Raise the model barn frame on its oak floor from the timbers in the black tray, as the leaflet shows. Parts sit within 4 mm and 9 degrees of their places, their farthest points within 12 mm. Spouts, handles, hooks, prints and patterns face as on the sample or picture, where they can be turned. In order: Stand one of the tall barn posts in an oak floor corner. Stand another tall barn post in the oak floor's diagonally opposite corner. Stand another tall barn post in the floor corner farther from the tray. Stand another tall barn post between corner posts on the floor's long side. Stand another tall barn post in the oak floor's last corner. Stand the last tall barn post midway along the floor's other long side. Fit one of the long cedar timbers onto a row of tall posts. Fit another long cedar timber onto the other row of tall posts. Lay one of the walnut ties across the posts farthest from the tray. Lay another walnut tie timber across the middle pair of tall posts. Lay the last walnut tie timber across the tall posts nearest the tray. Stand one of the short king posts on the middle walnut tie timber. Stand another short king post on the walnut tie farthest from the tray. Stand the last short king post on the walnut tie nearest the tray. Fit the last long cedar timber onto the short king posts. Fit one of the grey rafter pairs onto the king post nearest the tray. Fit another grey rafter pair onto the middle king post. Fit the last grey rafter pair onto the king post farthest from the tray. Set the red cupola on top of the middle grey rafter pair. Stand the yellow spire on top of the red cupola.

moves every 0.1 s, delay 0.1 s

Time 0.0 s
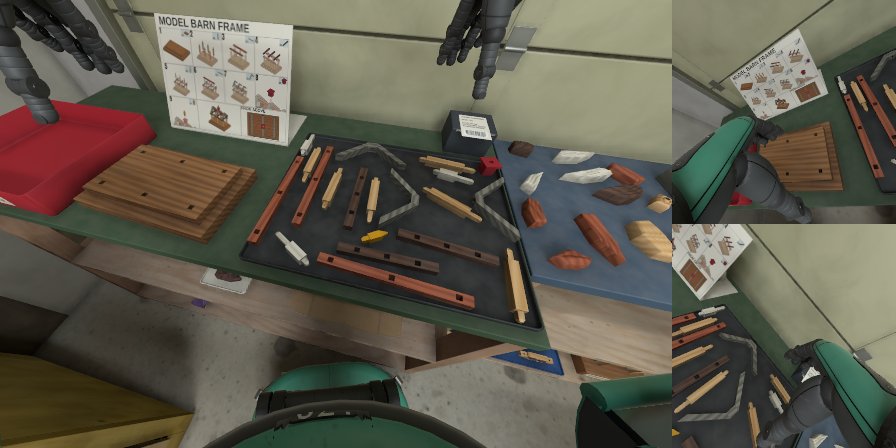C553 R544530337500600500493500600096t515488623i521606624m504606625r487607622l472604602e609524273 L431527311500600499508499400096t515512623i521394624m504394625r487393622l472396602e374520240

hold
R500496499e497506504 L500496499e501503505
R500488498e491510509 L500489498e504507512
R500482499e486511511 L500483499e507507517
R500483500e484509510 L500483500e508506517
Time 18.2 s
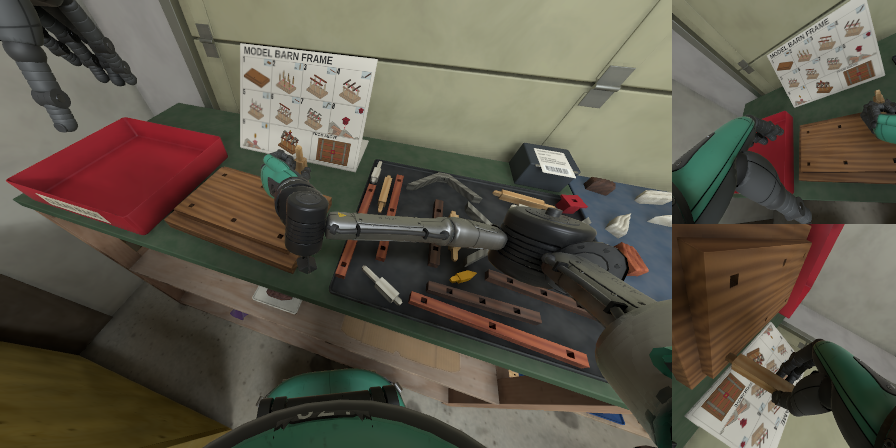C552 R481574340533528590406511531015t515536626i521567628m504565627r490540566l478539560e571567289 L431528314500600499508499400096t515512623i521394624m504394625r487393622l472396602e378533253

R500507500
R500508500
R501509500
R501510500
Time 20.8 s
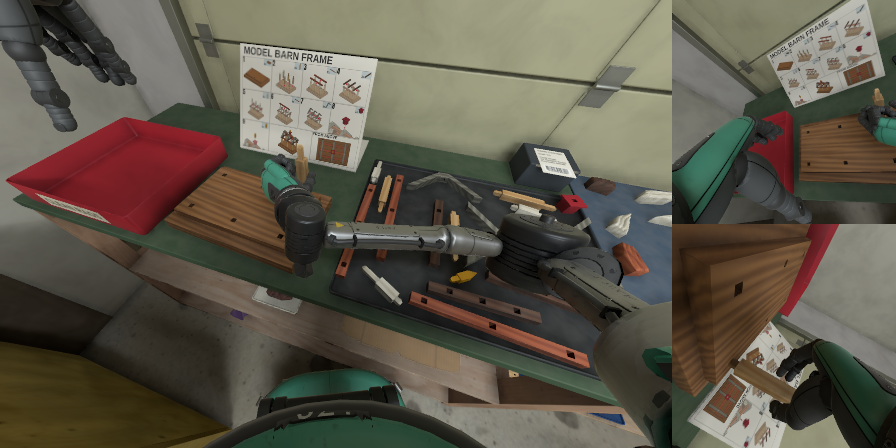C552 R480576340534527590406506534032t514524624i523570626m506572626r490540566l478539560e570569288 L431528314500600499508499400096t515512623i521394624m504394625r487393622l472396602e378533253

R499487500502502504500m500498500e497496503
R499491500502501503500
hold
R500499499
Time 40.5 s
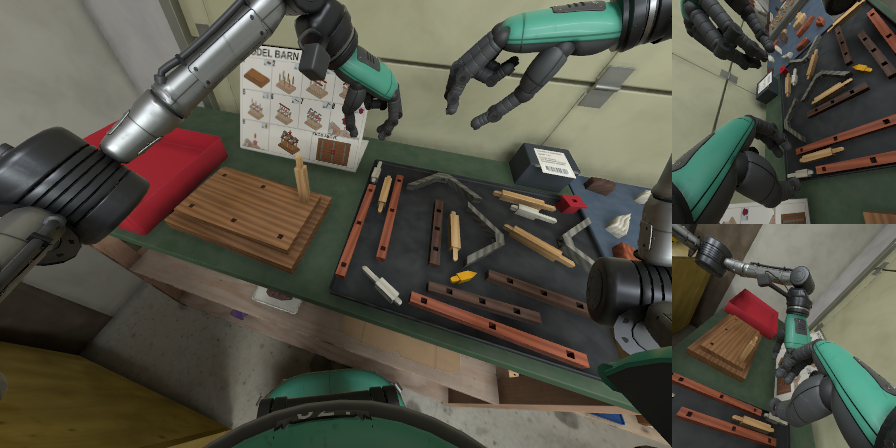C552 R545536325469594514415466541026t515526625i523568625m506567625r490540566l478539560e598569271 L516558346502597523400502501036t515479624i524427625m506428625r490460566l479461560e429541290

L526553510502515501500
L524554509502513501500
L522555507502512501500e528510498
L518549505502510501500e523503499
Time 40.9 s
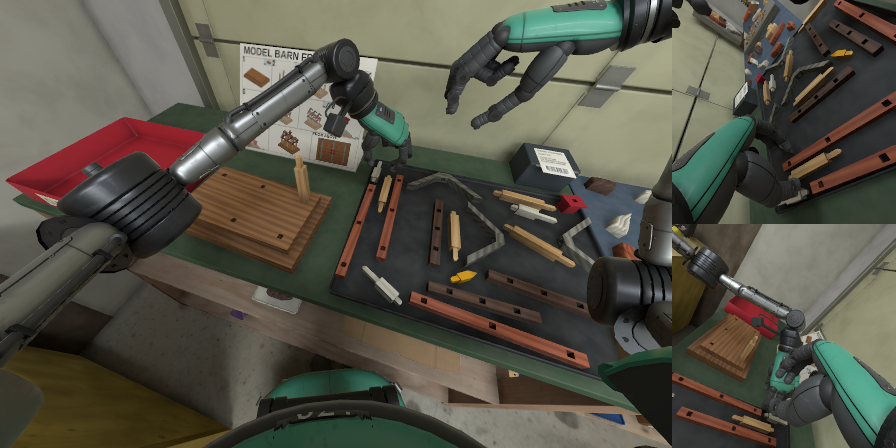C552 R545536325470594514415466541026t515526625i523568625m506567625r490540566l478539560e598569271 L527580350505597523402500522036t515479624i524427625m506428625r490460566l479461560e442548290

L513538505502508501500e518499499
L507524503e512499500
L503511501501502500500
hold
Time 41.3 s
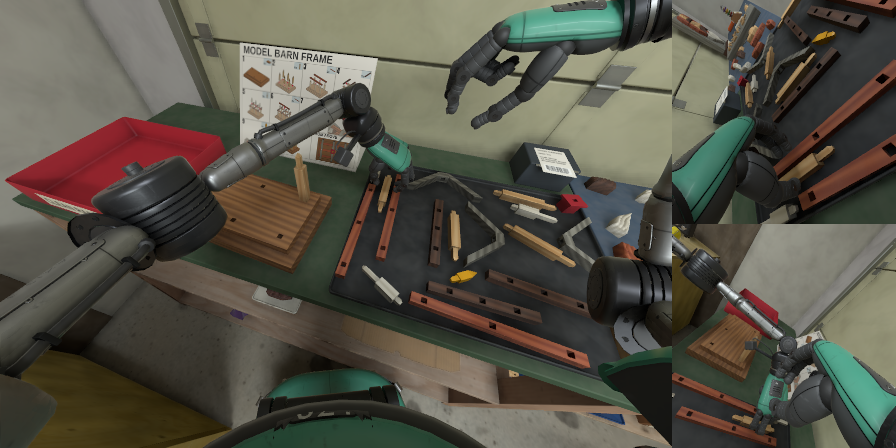C552 R545535325470594514415466541026t515526625i523568625m506567625r490540566l478539560e598569271 L532595351506597525405498531036t515479624i524427625m506428625r490460566l479461560e450548289

hold
hold
hold
L499504501t500497500i500502500m500502500
L498509501499500499500t500496500i500501500l500500499e498501499
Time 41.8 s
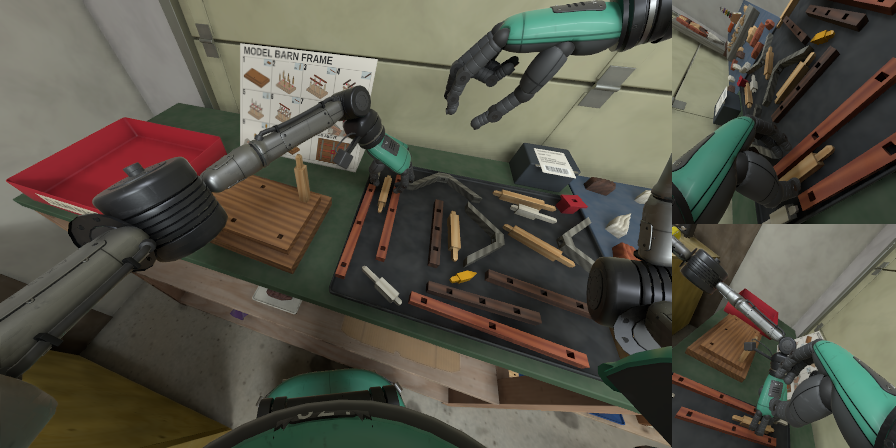C552 R545536325469594514415466541026t515526625i523568625m506567625r490540566l478539560e598569271 L532595351507597525405498531036t515479624i524427625m506428625r490460566l479461560e450548289

L497514500t501489498i500504499m500505498r500500498l500500498e498501500
L497515500499500499500t500499500i500501500m500501500r500499500l500500499e497501500
L498514500t500494499i500503500m500503500r500500499e499501500
L499513500t499504501i500500501m501499501r500500501e500501500
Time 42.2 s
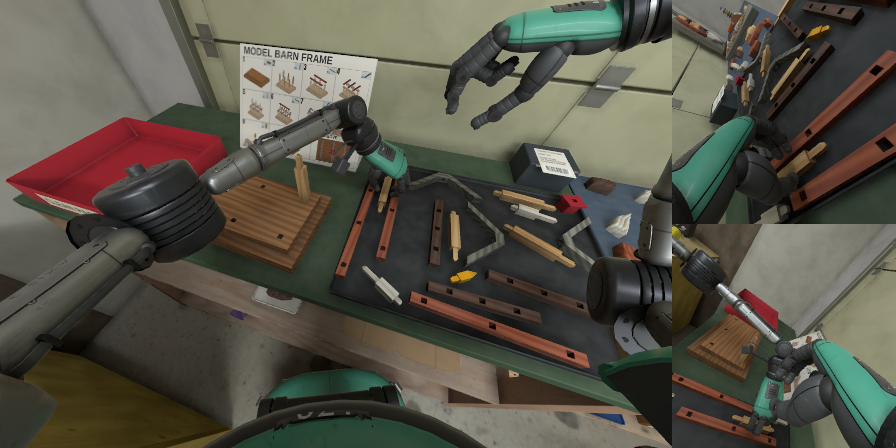C552 R545535325469594514415466541026t515526625i523568625m506567625r490540566l478539560e598569271 L531600352508597524405500531025t516472623i524430625m506432624r490460565l478461559e450549289

L500510500l501500501e501500500
L500507500e501500500
L500503500m500499500e500499500
hold
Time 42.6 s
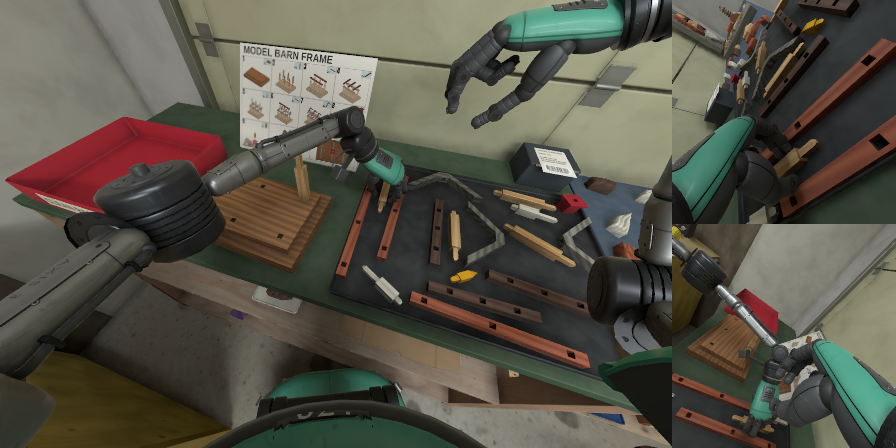C552 R545535325469594514415466541026t515526625i523568625m506567625r490540566l478539560e598569271 L531604352508597524405500531029t515475624i524431626m507431625r490460566l479461560e450549289

hold
Lt501493500i497506500m497507500
Lt500490501i498505500m497506501
Lt500489501i498505501m498507501
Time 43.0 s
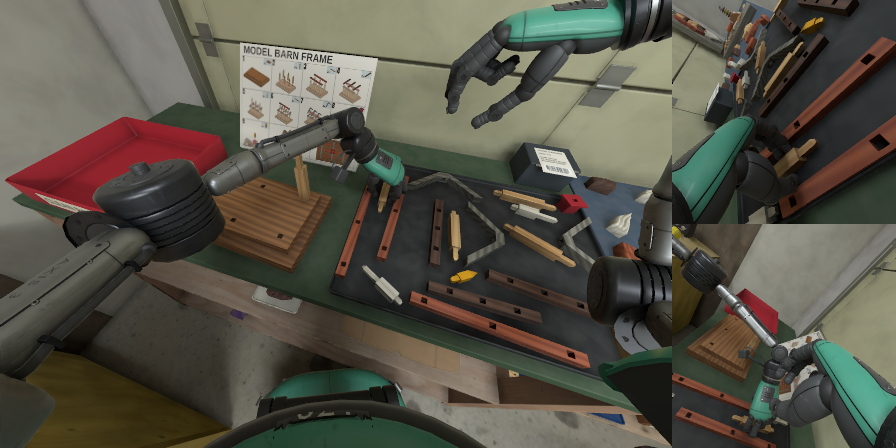C552 R545535325469594514415466541026t515526625i523568625m506567625r490540566l478539560e598569271 L531604352508597524405500531023t515472624i522433626m505434625r490460566l479461560e450549289

Lt501489500i500506500m500505500
L500500500t502483496i500506499m500509498
Lt503477493i500508498m501509497
Lt502478493i499509498
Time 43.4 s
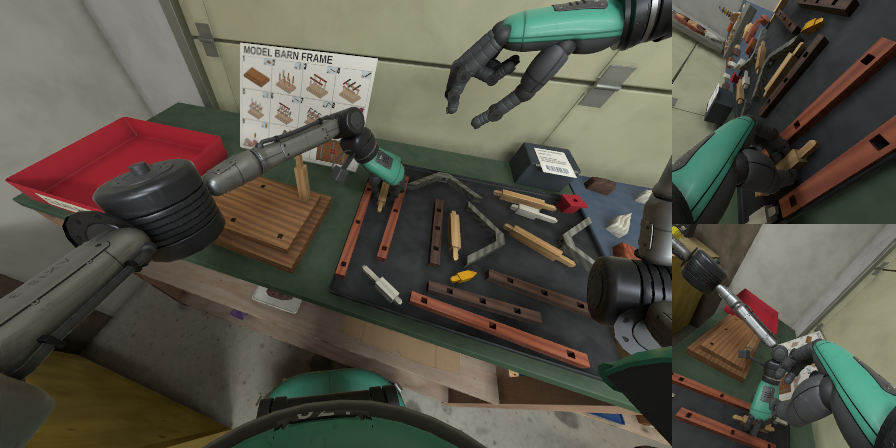C552 R545535325470594514415466541026t515526625i523568625m506567625r490540566l478539560e598569271 L531604352508597524405500531015t515466626i522436627m504436627r490460566l479461560e450549289

Lt501477493
Lt500477493m500509497
Lt499478493
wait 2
L500494500
L500486500e496488503
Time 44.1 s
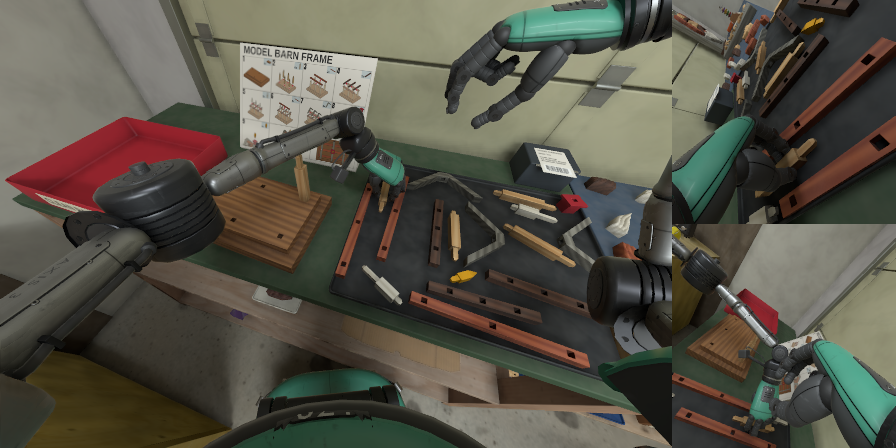C552 R545535325469594514415466541026t515526625i523568625m506567625r490540566l478539560e598569271 L531604352508597524405500531014t515465626i521435627m504436627r490460566l479461560e450549289

L500476500e494483503
L499470500500499500500e494483503
L496461499498498499500e490483502
L490456499496497498500e486482503
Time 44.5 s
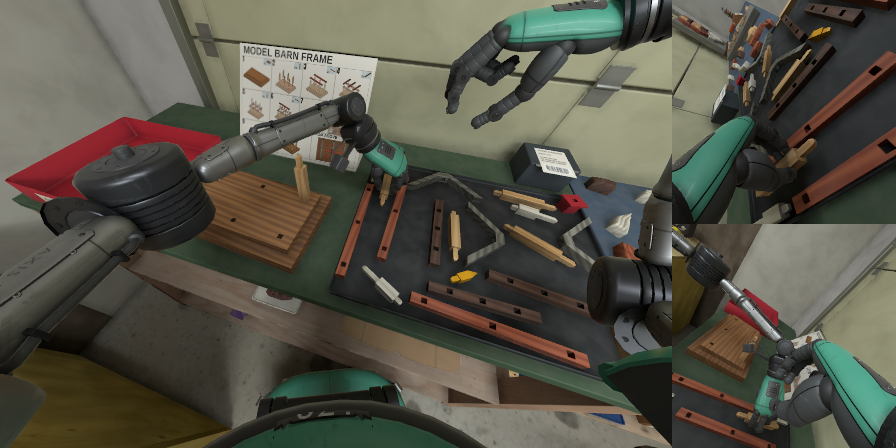C552 R545535325469594514415466541026t515526625i523568625m506567625r490540566l478539560e598569271 L531596352508597524405500531014t515465626i521435627m503435628r490460566l479461560e448543290

L484449499495496497500e481480503
L481446498493496496500e480479501
L475445498491494495500
L470449497489492495500
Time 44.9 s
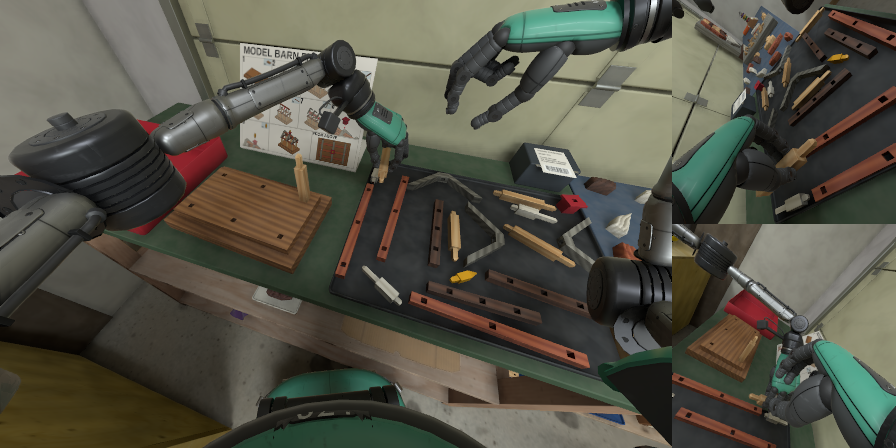C552 R545536325469594514415466541026t515526625i523568625m506567625r490540566l478539560e598569271 L525577351510598518404505526014t515465626i521435627m503435628r490460566l479461560e441535291

L462455496486490494500
L455462495483489492500
L447473496481487490500
L442483495479485490500
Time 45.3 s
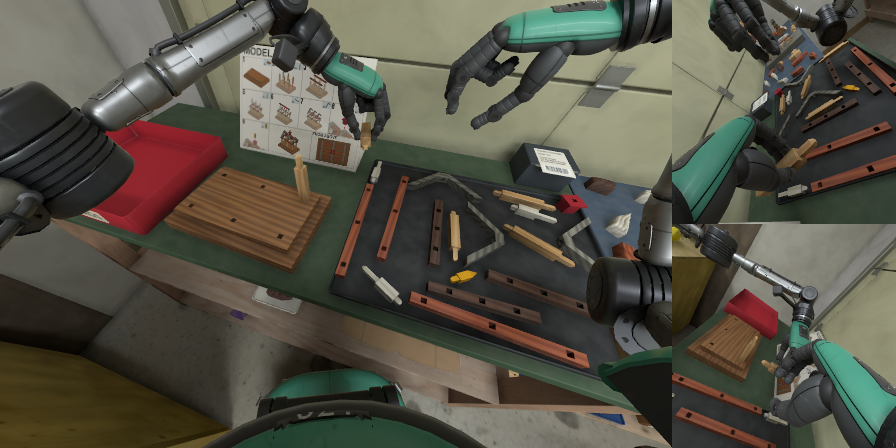C552 R545536325469594514415466541026t515526625i523568625m506567625r490540566l478539560e598569271 L511558349518598501402518510014t515465626i521435627m503435628r490460566l479461560e429531290

L439493495478485490500
L439498494478485489500e456515480
L439502494478484489500e458514478
L439502494478484489500e461513475
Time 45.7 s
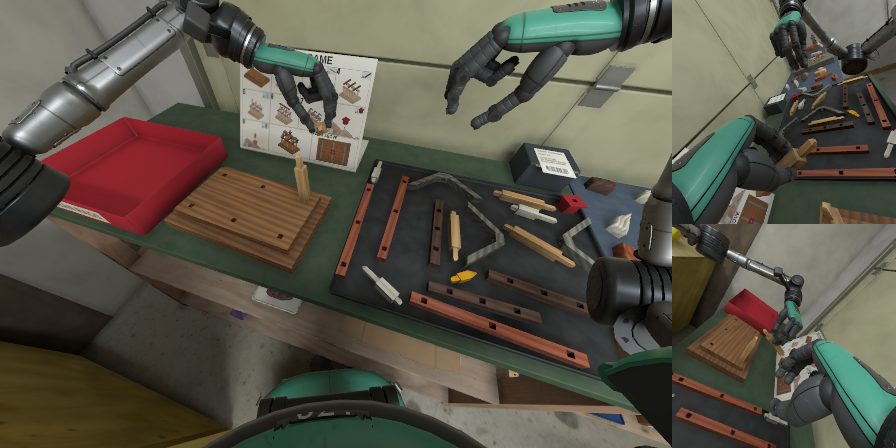C552 R545536325469594514415466541026t515526625i523568625m506567625r490540566l478539560e598569271 L487553346534591479407531482014t515465626i521435627m503435628r490460566l479461560e411537284

L439502493478485489500e465513474
L439502493478485490500e468511473
L439503493478485490500e472510473
L439502493478485489500e474507472
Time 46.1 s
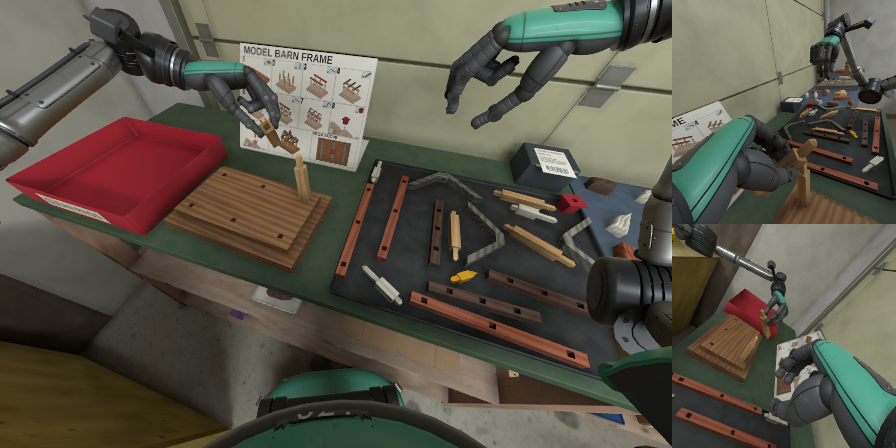C552 R545535325469594514415466541026t515526625i523568625m506567625r490540566l478539560e598569271 L463553343554575463419534452014t515465626i521435627m503435628r490460566l479461560e395542273

L439504492478484489500e476507472
L439508491478484490500e481513473
L441513491479485490500e487519475
L443521492480486490500e491520478
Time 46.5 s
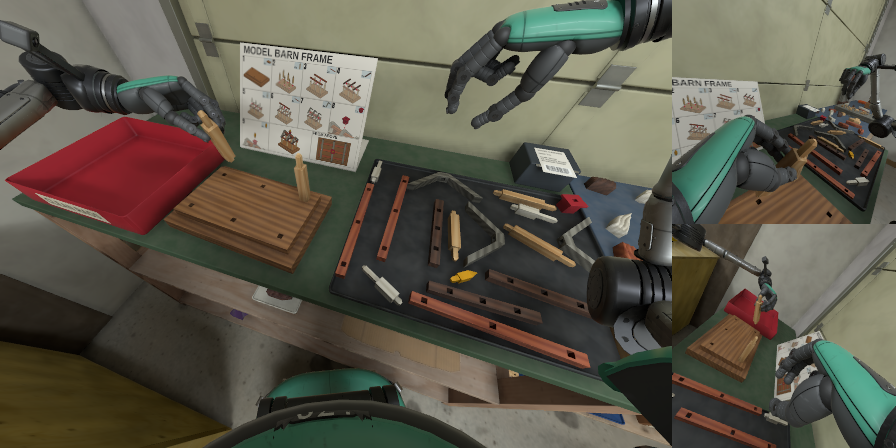C552 R545535325469594514415466541026t515526625i523568625m506567625r490540566l478539560e598569271 L439554340573553457438526426014t515465626i521435627m503435628r490460566l479461560e385546262

L447530492481487490500e494520482
L453534493483488491500e497518486
L464533494487491494500e501516492
L476526496491494496500
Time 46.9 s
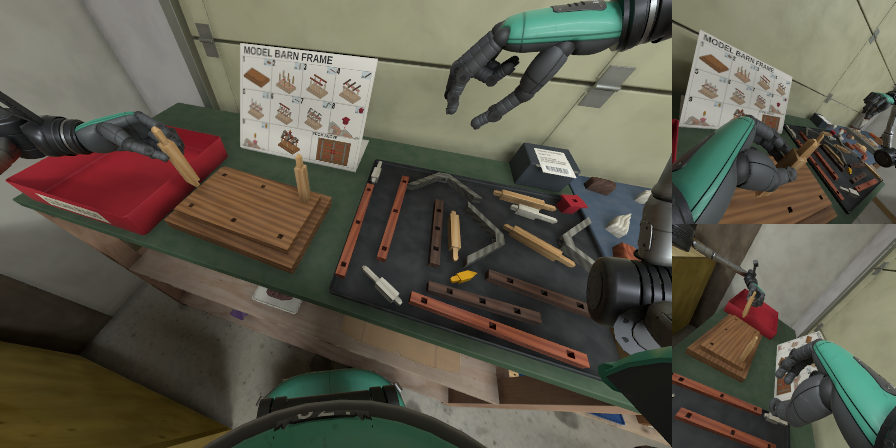C552 R545535325469594514415466541026t515526625i523568625m506567625r490540566l478539560e598569271 L417564337587531462457511411014t515465626i521435627m503435628r490460566l479461560e383554253

L489515498
hold
hold
hold
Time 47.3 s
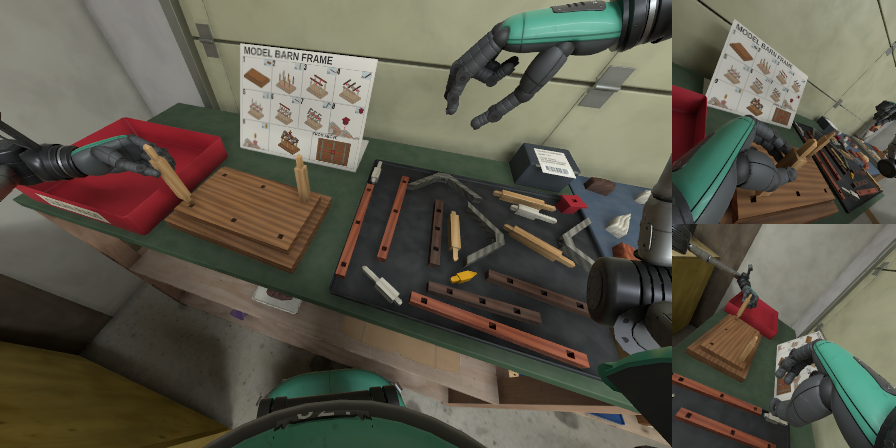C552 R545536325470594514415466541026t515526625i523568625m506567625r490540566l478539560e598569271 L411571336590524464462505408014t514465626i521435627m503435628r490460566l479461560e383557253

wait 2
L501500500499500500500
L501501500499499500500
L500503500499498501500
L500504499499497501500
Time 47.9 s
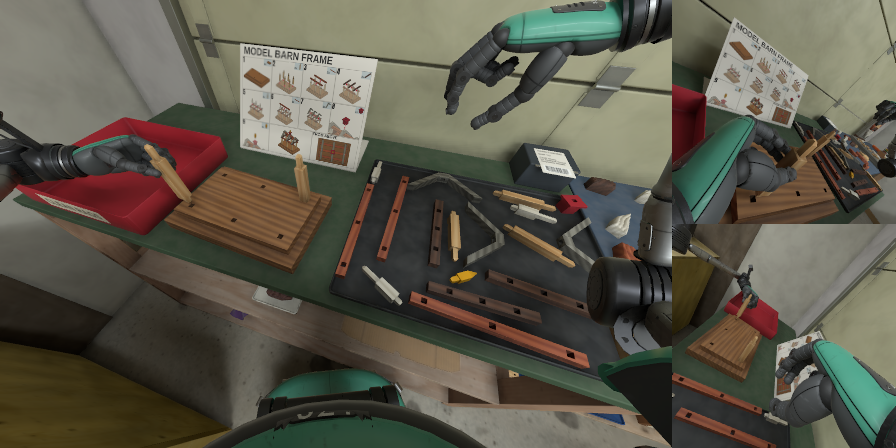C552 R545536325470594514415466541026t515526625i523568625m506567625r490540566l478539560e598569271 L411571336590524464462504408014t515465626i521435627m503435628r490460566l479461560e383557253

L500504499499497501500
L500504500
L500505500500499500500
L501505500
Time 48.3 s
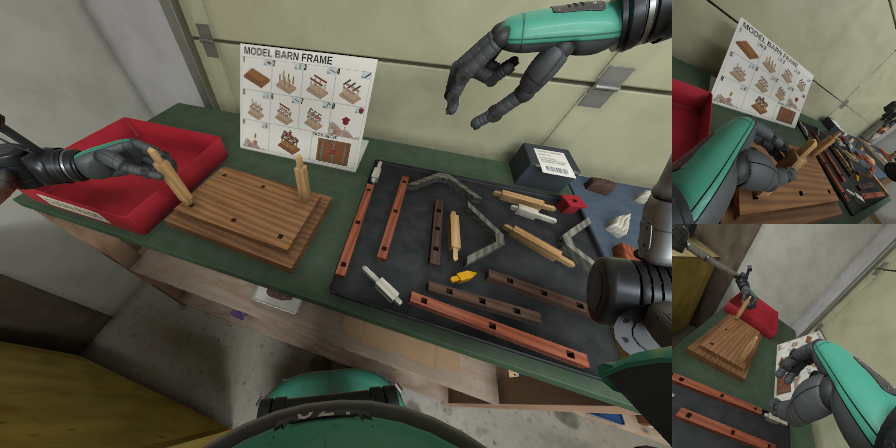C552 R545536325470594514415466541026t515526625i523568625m506567625r490540566l478539560e598569271 L411573336591525467465503406014t514465626i521435627m503435628r490460566l479461560e382557250

L501505500
L500505500
L500505500
L500504499
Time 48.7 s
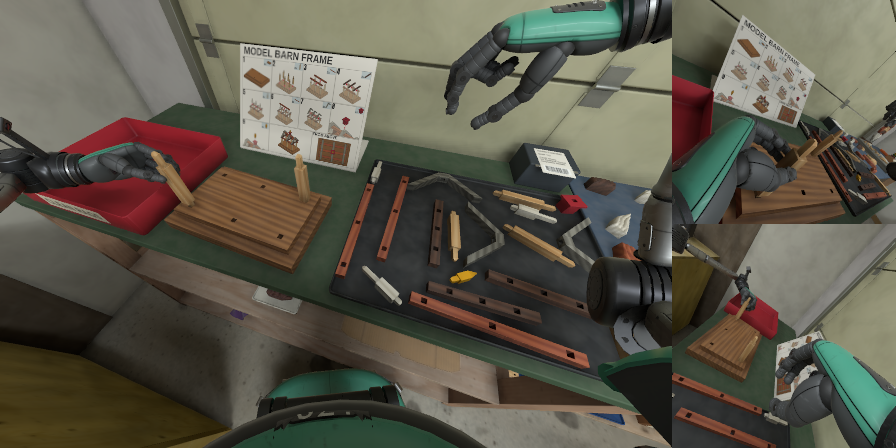C552 R545536325470594514415466541026t515526625i523568625m506567625r490540566l478539560e598569271 L411575337591525468466503406014t515465626i521435627m504435628r490460566l479461560e383558251

L500504499
hold
L500504500
L500504500
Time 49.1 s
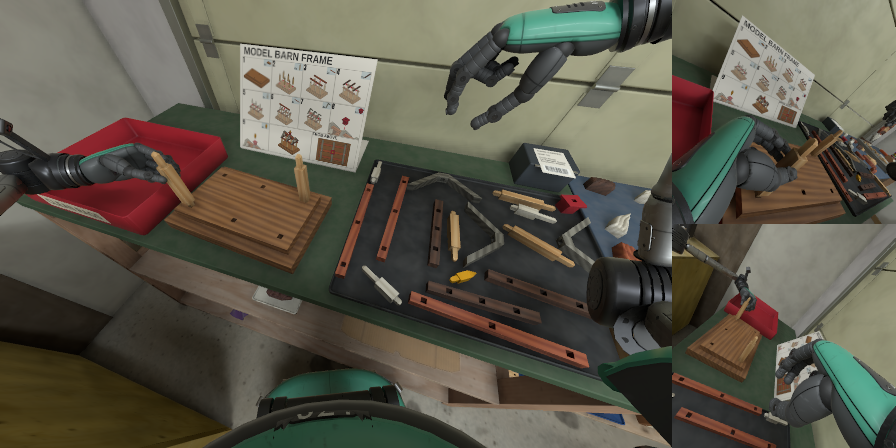C552 R545536325469594514415466541026t515526625i523568625m506567625r490540566l478539560e598569271 L411575337591525468466503406014t515465626i521435627m504435628r490460566l479461560e383558251

L500500500500500500500
hold
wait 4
L500501500499500501500
hold
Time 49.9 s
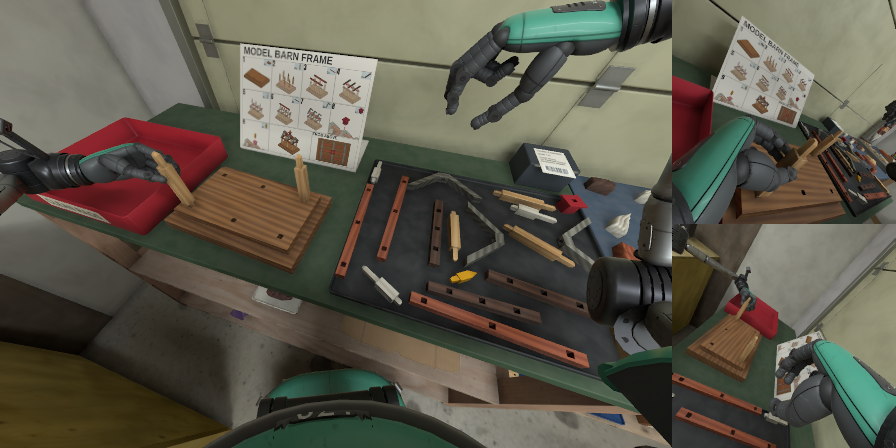C552 R545536325469594514415466541026t515526625i523568625m506567625r490540566l478539560e598569271 L411575337591525468466504406014t515464626i521435627m504435628r490460566l479461560e383558251

L499502500
L499504499
L499505499500500500500
L500506499
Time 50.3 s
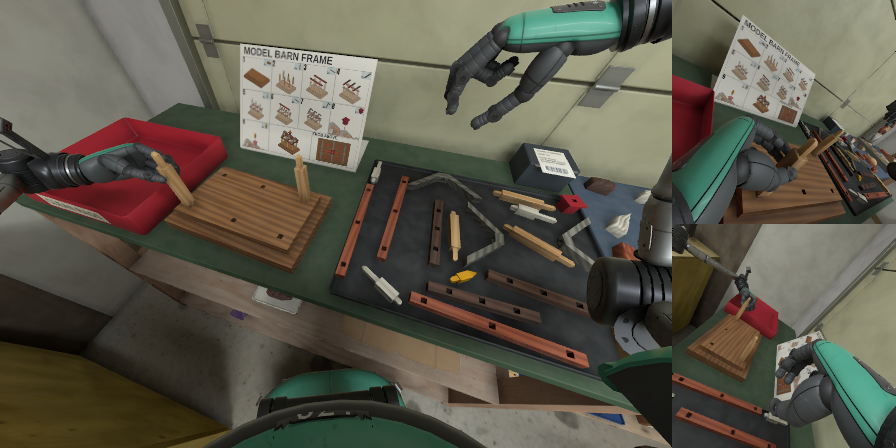C552 R545536325469594514415466541026t515526625i523568625m506567625r490540566l478539560e598569271 L411575337591525468466503406014t515464626i521435627m504435628r490460566l479461560e383558251

L500506500
L500506500
hold
hold
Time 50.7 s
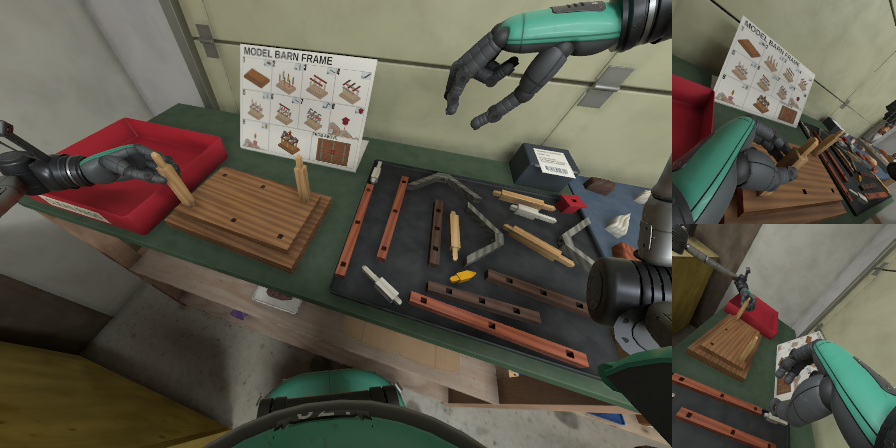C552 R545536325469594514415466541026t515526625i523568625m506567625r490540566l478539560e598569271 L411576337591525468466504406014t517464626i521435627m504435628r490460566l479461560e383558251

L500503500t495496498i499509498m500509497
L500501500499500501500t498498499i500504499m500504499
Lt500499500i500499500m500499500
L500500499t502498500i500497500
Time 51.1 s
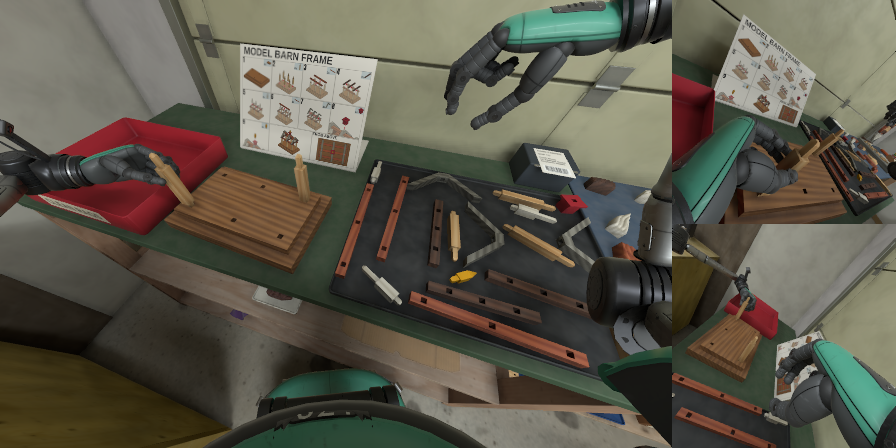C552 R545536325469594514415466541026t515526625i523568625m506567625r490540566l478539560e598569271 L411576337591525468466503406016t515468626i521436627m504436627r490460566l479461560e383558251

L501496499t501499500i500496500m500497500
L501492500499500500500t500501500i500497500m500497500
L502487501499501501500t500503500i499496500m500496500
L504484500498502501500t499509498i500494499m501493498
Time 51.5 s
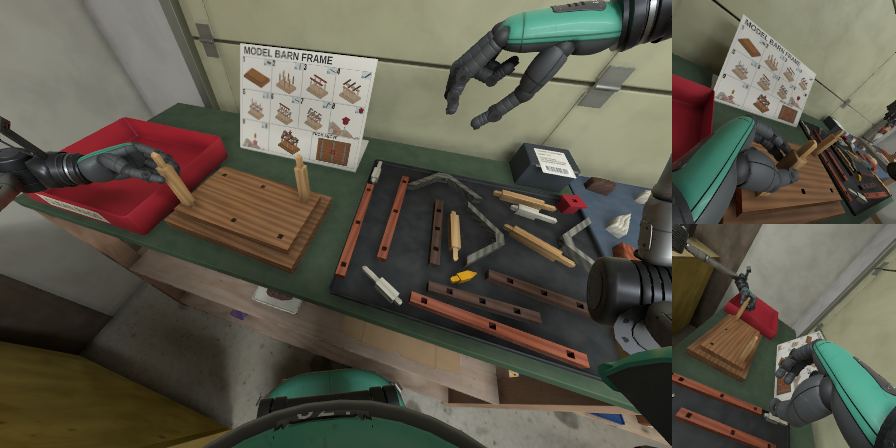C552 R545536325470594514415466541026t515526625i523568625m506567625r490540566l478539560e598569271 L411574336591525467466502406021t516468627i521432627m504432628r490460566l479461560e382558250

L504482500498502501500i502497499m502496498
L503484500498501501500t499506498i502501499m502499498
L503486500t499502499i502503499m501503499
L502490500499501500500m501504500
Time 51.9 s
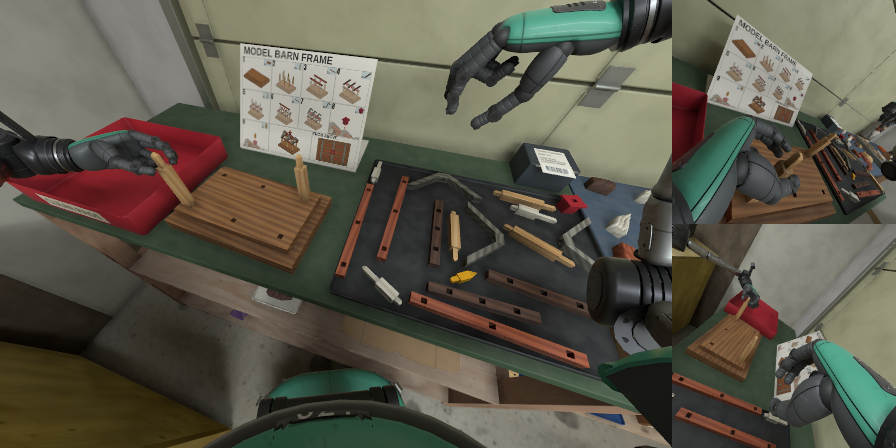C552 R545536325470594514415466541026t515526625i523568625m506567625r490540566l478539560e598569271 L413568336590526465464499407032t515475625i523429626m506428626r490460566l479461560e382556251

L501494500i501502500
hold
Li500501500
hold
Lt501493500i497506500m498506500
Lt501488501i498505501m497506501
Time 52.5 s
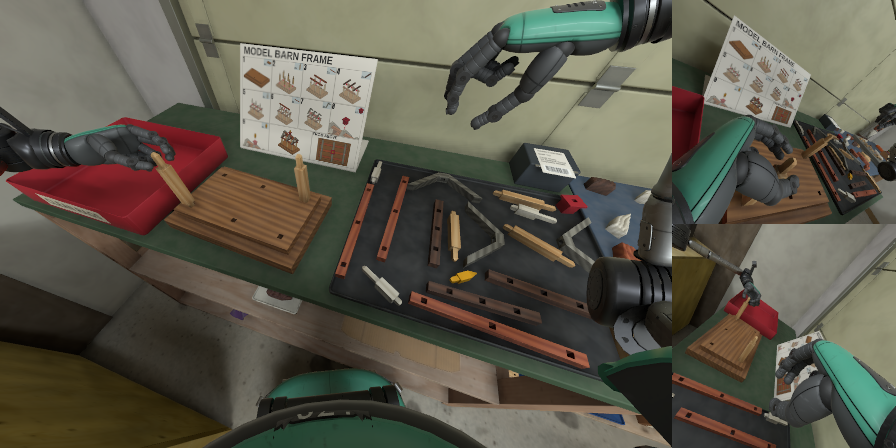C552 R545536325470594514415466541026t515526625i523568625m506567625r490540566l478539560e598569271 L413566336590525464463498407028t515475624i524432626m506432626r490460566l479461560e382555251

Lt501488500i499506500m498507500
Lt500491500i500506500m499507499
Li500506500
Lt500493499i499506500m500508498
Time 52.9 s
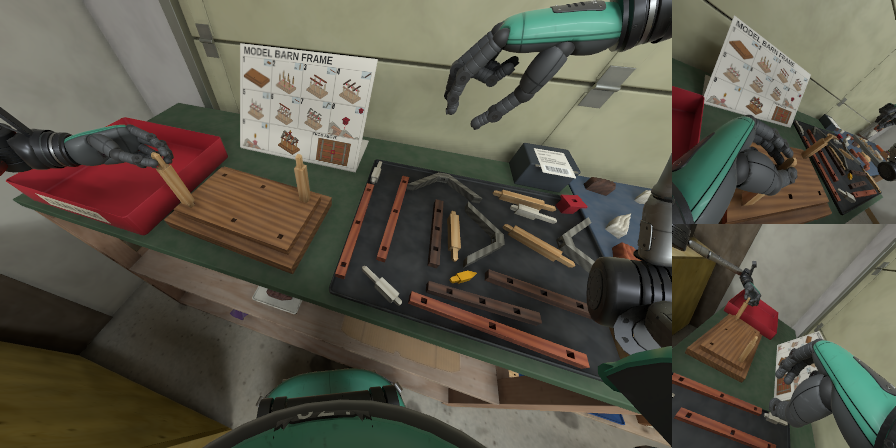C552 R545536325470594514415466541026t515526625i523568625m506567625r490540566l478539560e598569271 L413566336590525464463498407011t516464625i522438626m504439626r490460566l479461560e381555251

Lt500490497i499505499m501508498
Lt500487496i499507498
Li499510497
hold
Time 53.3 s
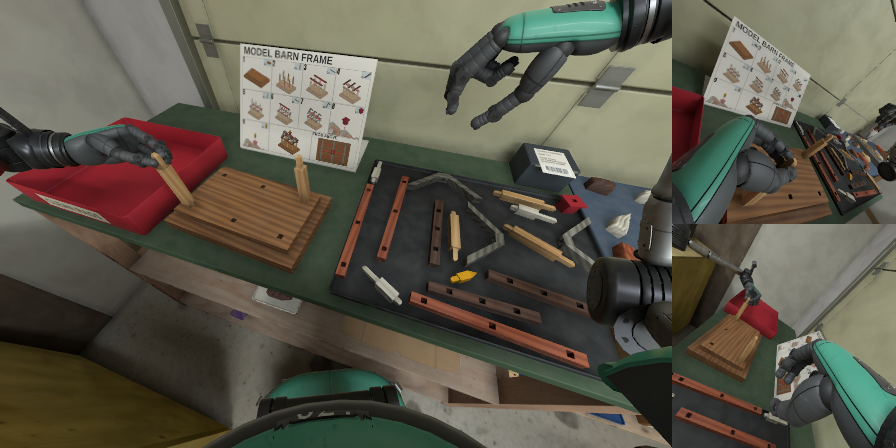C552 R545536325469594514415466541026t515526625i523568625m506567625r490540566l478539560e598569271 L413566337590525464463498407007t516463625i521443626m504440627r490460566l479461560e382555251

Lt499486495i499511496
hold
hold
L500501500
L500502501499502500500
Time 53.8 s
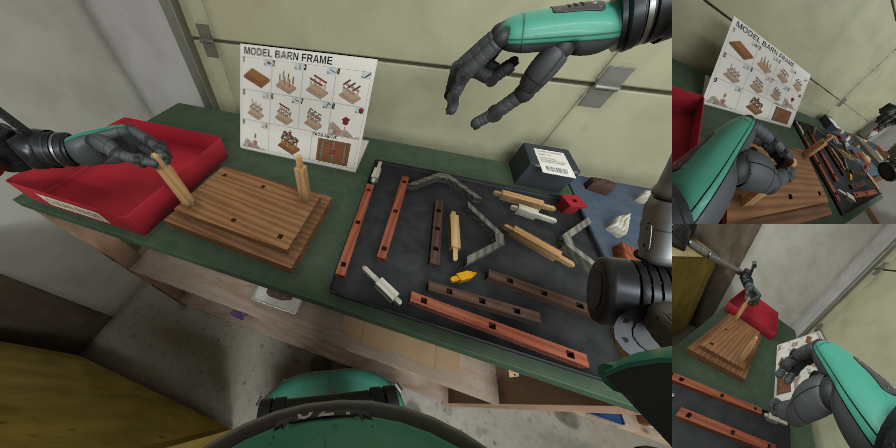C552 R545536325469594514415466541026t515526625i523568625m506567625r490540566l478539560e598569271 L413566337590525464463498407006t515464625i520444626m504441627r490460566l479461560e381555251

L500504501
L500506501
L500508500
L500509500
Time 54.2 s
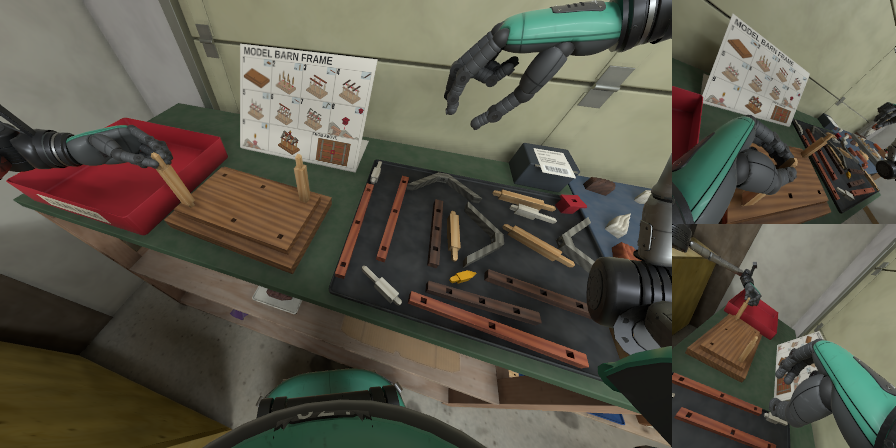C552 R545536325469594514415466541026t515526625i523568625m506567625r490540566l478539560e598569271 L413566337589525462462498408006t515464625i520444626m505441626r490460566l479461560e382555253

L500510500t498494498i501503499
L500511500499501501500t499491498i501504499
L500511500t499487496i501505498
L500507500t500481494i500505498
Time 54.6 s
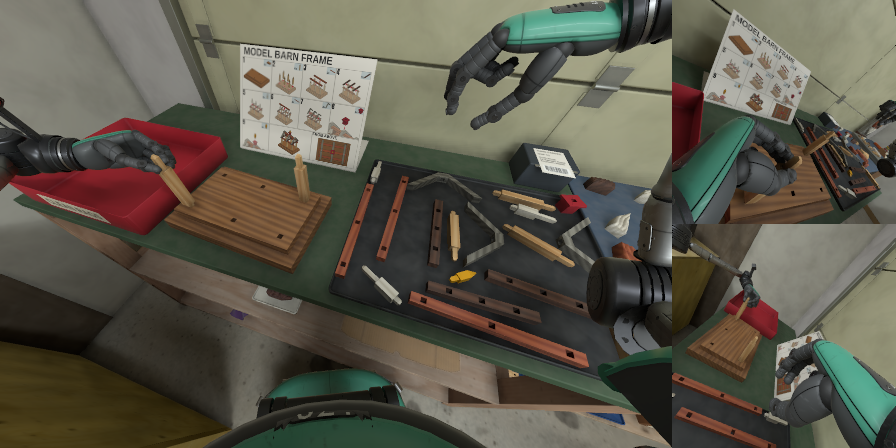C552 R545536325469594514415466541026t515526625i523568625m506567625r490540566l478539560e598569271 L413569337589525462461498408008t515466626i522445626m505440627r490460566l479461560e383556253

L500508500t499477492
L500509500t498475491i498506498
L500510501
L500512501
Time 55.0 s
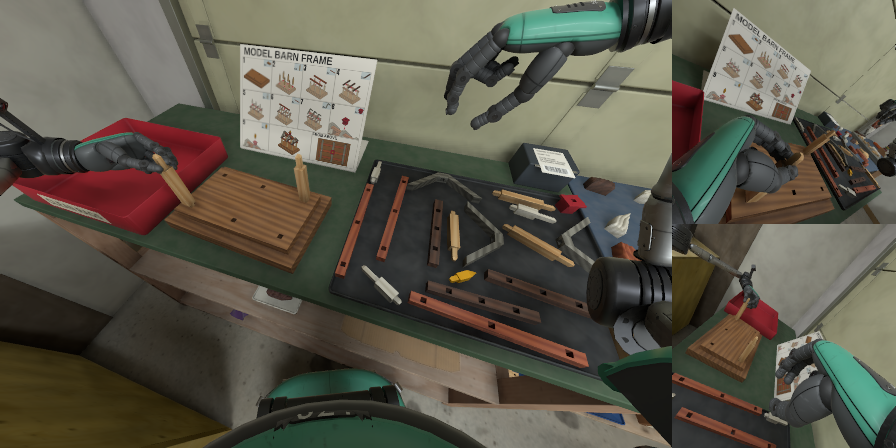C551 R545536325469594515415466541026t515526625i523568625m506567625r490540566l478539560e598569271 L413570337589525462461498408007t519462625i522443626m505438628r490460566l479461560e383556254

L500512501t491498498i500505498
L500512500t488498498i500508498
Lt486497497
Lt485492496
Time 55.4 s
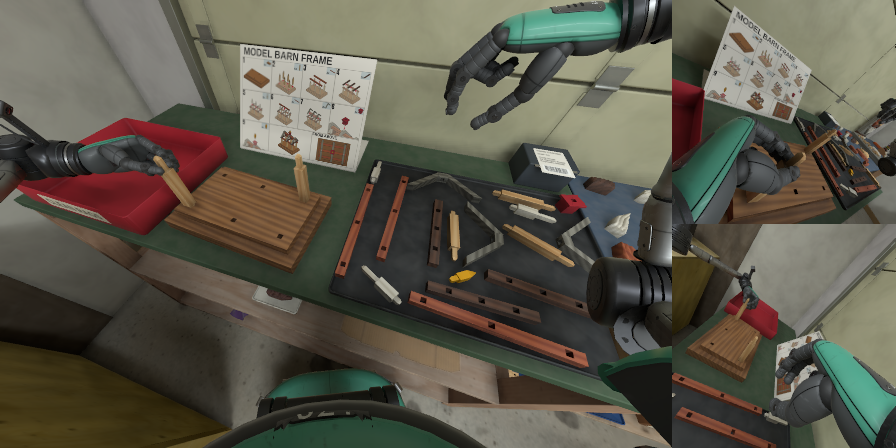C552 R545536325469594514415466541026t515526625i523568625m506567625r490540566l478539560e598569271 L413572337589525462461498408008t520466625i521445626m505440627r490460566l479461560e384557254

Lt486486494
Lt487482493
hold
L500506501
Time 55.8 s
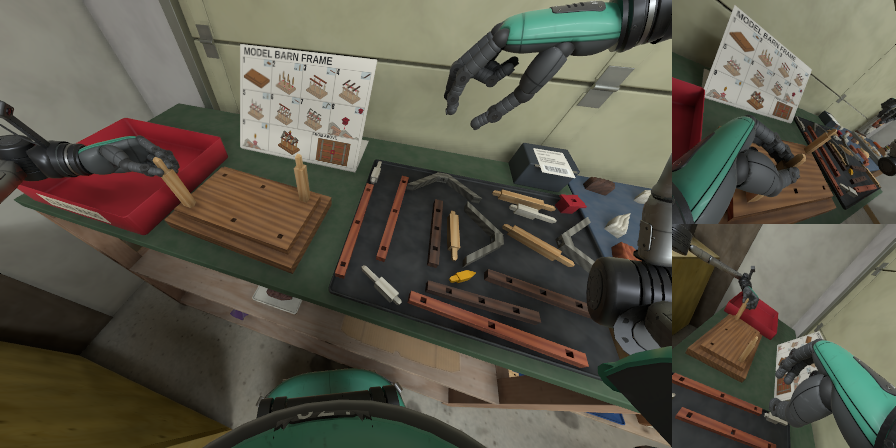C552 R545536325469594514415466541026t515526625i523568625m506567625r490540566l478539560e598569271 L413572337589525462461498408008t519466625i521445626m504440627r490460566l479461560e384557254

L500504502498500501500
L500502502
L500503503498501501500
L500505503498501501500
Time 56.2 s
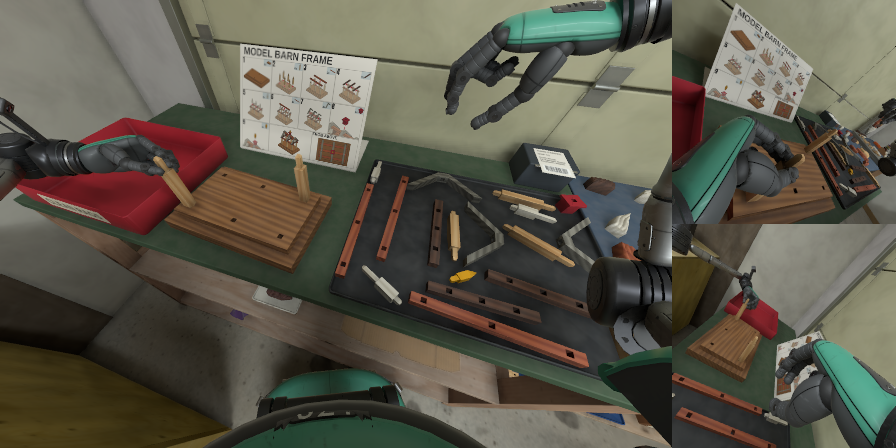C552 R545536325469594514415466541026t515526625i523568625m506567625r490540566l478539560e598569271 L413571337589525461461496408008t518465625i521445626m504440627r490460566l479461560e384557254

L501508502
L501510501499500500500
L500512501
L500514501
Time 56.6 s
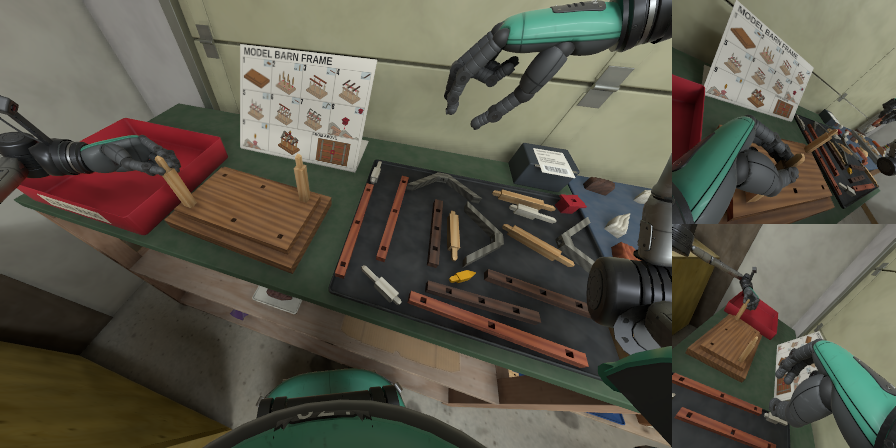C551 R545536325469594515415466541026t515526625i523568625m506567625r490540566l478539560e598569271 L413572338589524460460495408008t518465625i521445626m504439627r490460566l479461560e385557256

L500514501499500501500
L500514501
L500516501
L500518501
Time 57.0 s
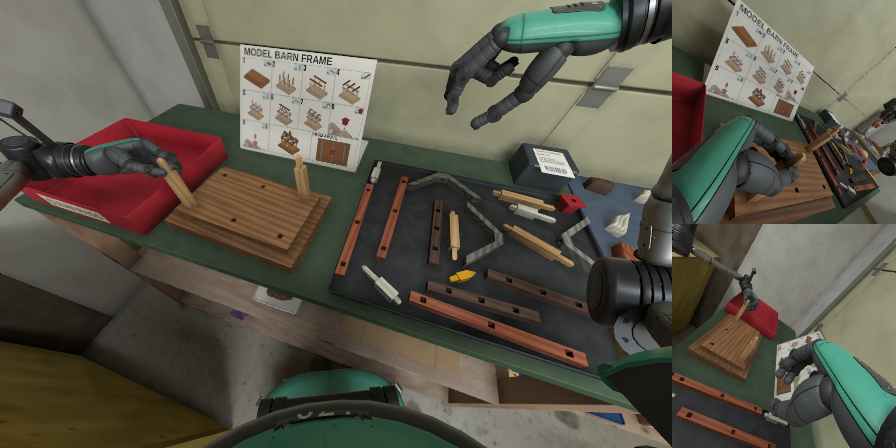C551 R545536325469594515415466541026t515526625i523568625m506567625r490540566l478539560e598569272 L413573338589524460460495408008t520465625i522445626m505439627r490460566l479461560e385557257

L500519501t486493498
L500521501t483489497
L501522501t480487496
L501522501t481485496
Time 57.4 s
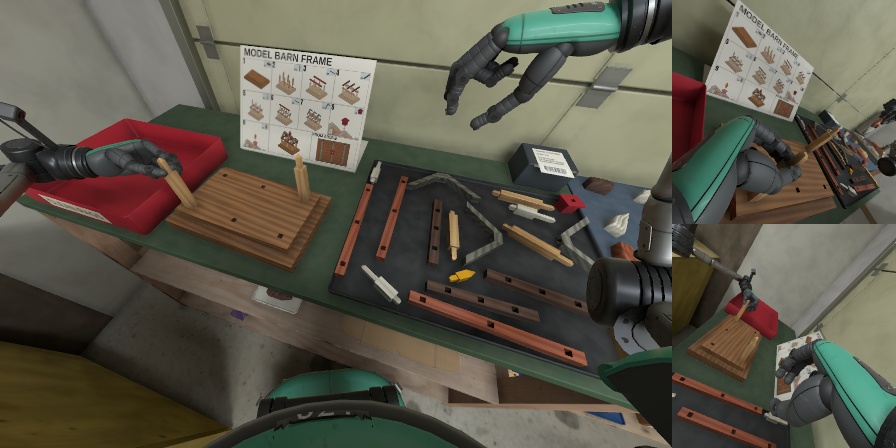C551 R545536325469594515415466541026t515526625i523568625m506567625r490540566l478539560e598570272 L413574339589523460460496408008t523465626i523444626m505439627r490460566l479461560e386558258

L500523501t482482494
Lt483481493
hold
hold
